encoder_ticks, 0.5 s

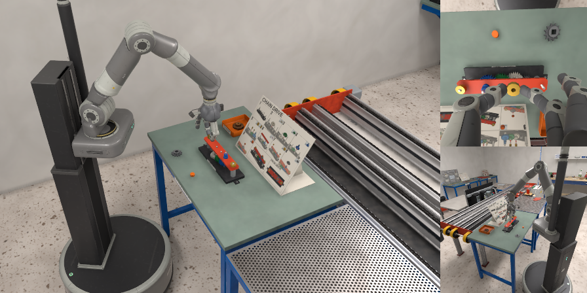R joints 6 29 31 115 -35 49 -92, 514 165 161, 0 0 -100, -47 88 0, 22, tips 0 -24 175, 30 94 176, 0 21 178, -30 95 176. Torso joints 798. Base. Camera 704 -1501 1352, -7 80 -60, 100 9 0
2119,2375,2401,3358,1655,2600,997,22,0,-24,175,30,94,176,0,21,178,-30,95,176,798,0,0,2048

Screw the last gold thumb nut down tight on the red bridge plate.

2161,2426,2539,3337,1528,2655,454,7,0,-12,170,30,94,176,0,0,169,-30,95,176,798,0,0,2048
